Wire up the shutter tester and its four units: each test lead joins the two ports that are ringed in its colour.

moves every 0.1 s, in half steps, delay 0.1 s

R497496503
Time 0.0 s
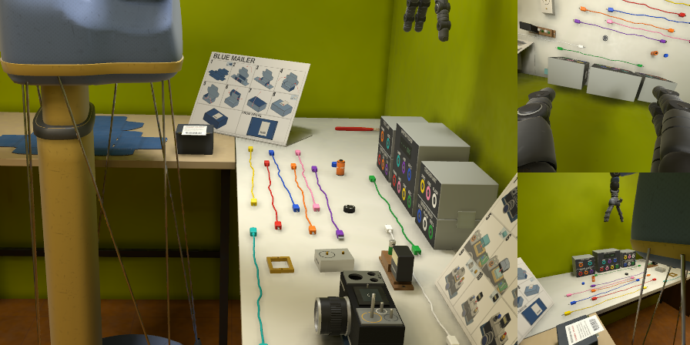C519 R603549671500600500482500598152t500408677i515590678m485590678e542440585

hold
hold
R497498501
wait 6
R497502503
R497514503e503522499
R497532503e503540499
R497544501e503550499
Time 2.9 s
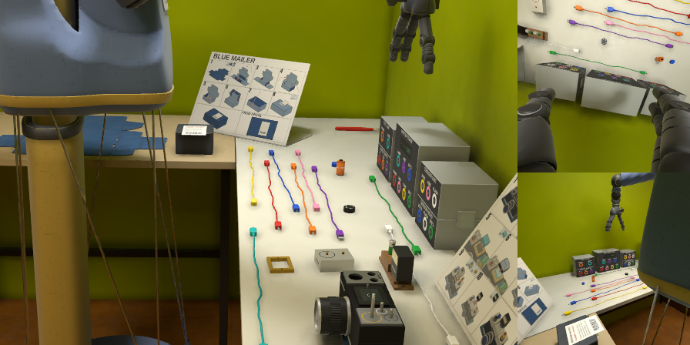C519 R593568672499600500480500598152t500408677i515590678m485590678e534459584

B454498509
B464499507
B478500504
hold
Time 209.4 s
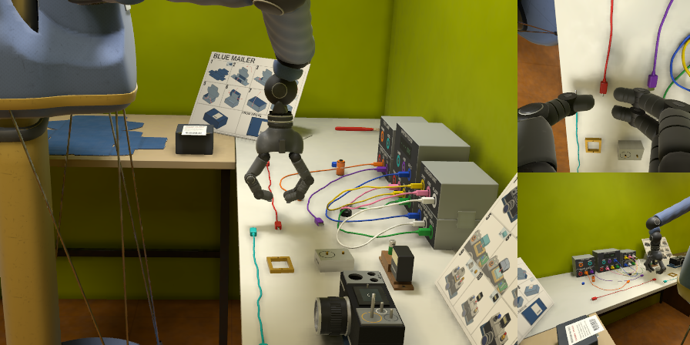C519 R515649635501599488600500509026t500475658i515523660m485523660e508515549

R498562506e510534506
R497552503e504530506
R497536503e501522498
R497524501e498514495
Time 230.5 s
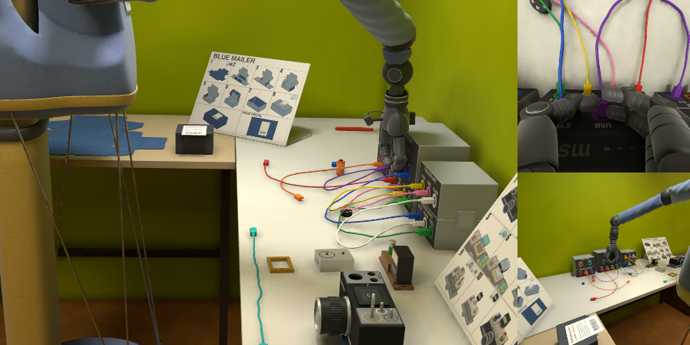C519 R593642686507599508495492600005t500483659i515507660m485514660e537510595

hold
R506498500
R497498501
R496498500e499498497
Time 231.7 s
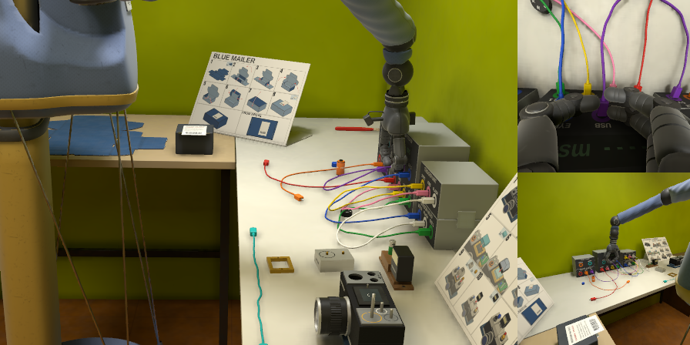C519 R593642686506599509494492599009t500483658i515512659m485517660e537509595

Rt500491502i500510501
Rt500491502i500503500m500502500
Ri500499500
Rt500492502
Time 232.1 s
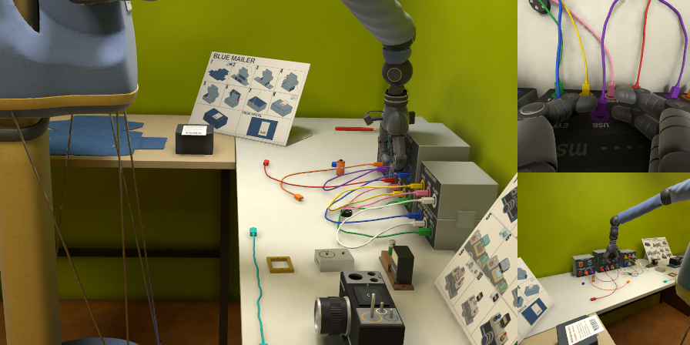C519 R593642687507599509494492599022t500479657i515524660m485523660e537509595

Rt500491503
hold
hold
R495484491t500489503i500501500
R487466490t500489504
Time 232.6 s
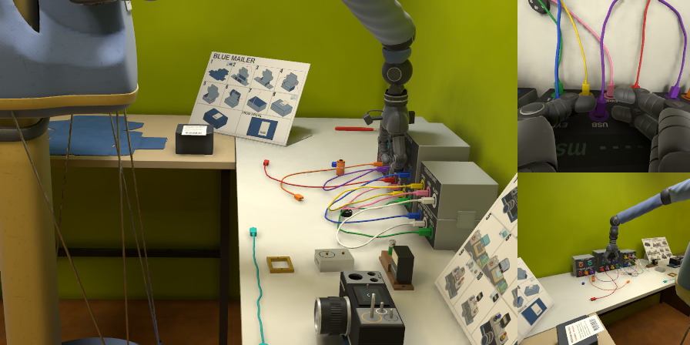C519 R593642687507599509494492599023t500477657i515522660m485523660e537509595

R455452493t500491503
R421446503500498500500t500502500e482474465
R395458525500486500500t500507498e487476478
R382476552498474499500e500484504
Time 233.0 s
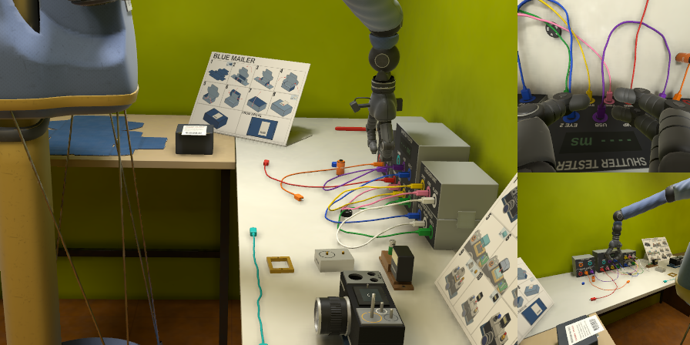C519 R581632686507599509492491599031t500469660i515523660m485523660e534504588

R387494577496460499500t500504499e517494539
R398506597496450500500e529498572
R404510604497446501500e531498584
R404510604498444499500e530500587
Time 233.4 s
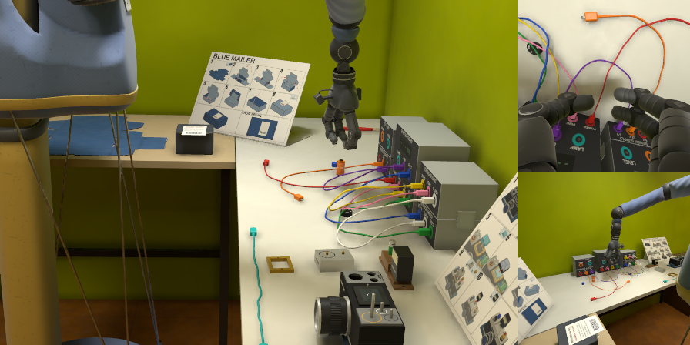C519 R560631701506599509466494594026t500474659i515523660m485523660e537501597

R403510601499444497500e528502597
R403510603499446497500
R403510603499446497500
R404510604500446496500e518510611
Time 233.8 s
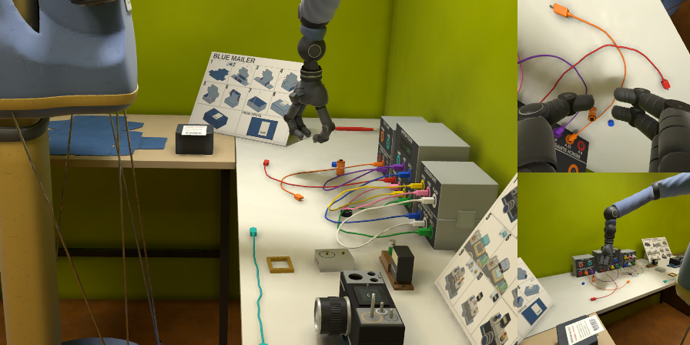C519 R537635726503600509427496568026t500475659i515523660m485523660e543501619

R406510605501446496500e512508615
R405512602501446498500e507510617
R414518590501448498500e502516608
R428524577501452496500e499522588
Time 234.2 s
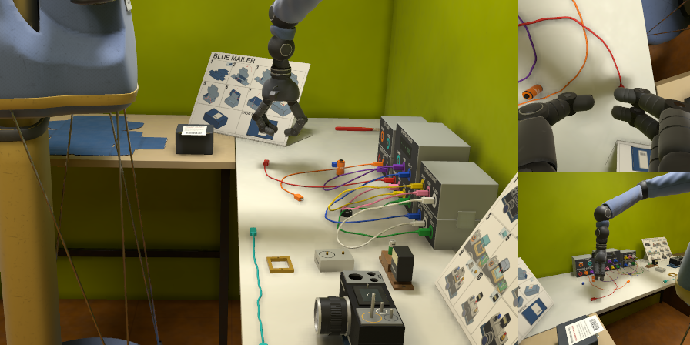C519 R519637746502599510407498537026t500475659i515523660m485523660e546502646

R455530547501464496500e499526556
R479532520503476499500e501526520
R493520506502488501500
hold
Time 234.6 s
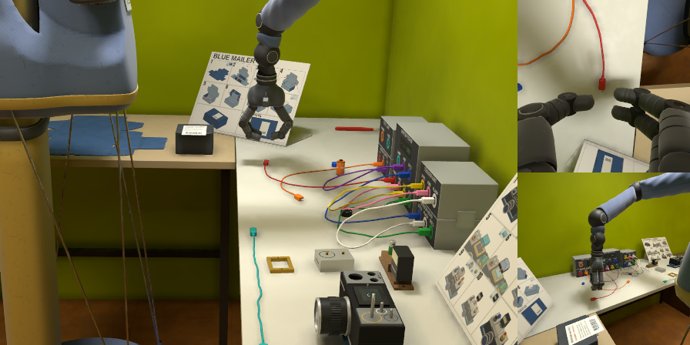C519 R508644757501599511400500509026t500475659i515523660m485523660e546506661

hold
hold
R499512502
R500530500
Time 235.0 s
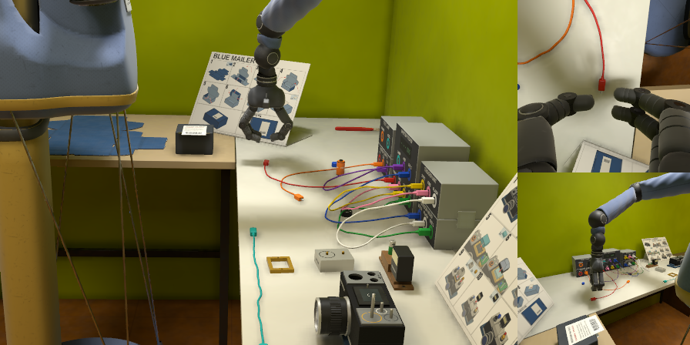C519 R508645757501599511400500507026t500475659i515523660m485523660e546507661

R501550498e503538503
R503562497e502544505
R503562499
R498554499
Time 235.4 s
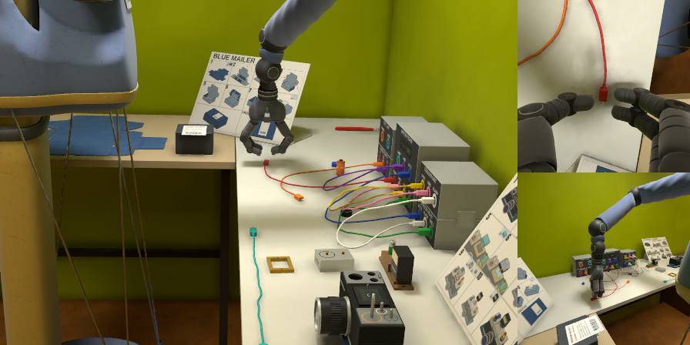C519 R509655757501599511400500508026t500475659i515523660m485523660e546514663

R497538501
R497526501
R497512501
hold
